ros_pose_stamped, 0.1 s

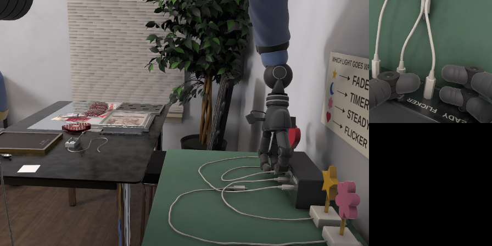R 298 -869 38, -36 -7 -93, 89 28 -36, 25, tips 0 -24 159, 15 23 160, -15 23 160. Camera -593 -825 402, 94 22 -26, 24 -97 3
pose: {position: {x: 0.2982, y: -0.8686, z: 0.0382}, orientation: {x: -0.585, y: -0.789, z: 0.137, w: 0.127}}
gripper: {position: 0.0249}
thumb: {thumb_x: 0.0000, thumb_y: -0.0245, thumb_z: 0.1588}
index: {index_x: 0.0152, index_y: 0.0228, index_z: 0.1599}
middle: {middle_x: -0.0152, middle_y: 0.0230, middle_z: 0.1600}

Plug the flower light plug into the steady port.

pose: {position: {x: 0.2996, y: -0.8667, z: 0.0442}, orientation: {x: -0.585, y: -0.789, z: 0.137, w: 0.127}}
gripper: {position: 0.0247}
thumb: {thumb_x: 0.0000, thumb_y: -0.0243, thumb_z: 0.1588}
index: {index_x: 0.0152, index_y: 0.0233, index_z: 0.1599}
middle: {middle_x: -0.0152, middle_y: 0.0232, middle_z: 0.1602}
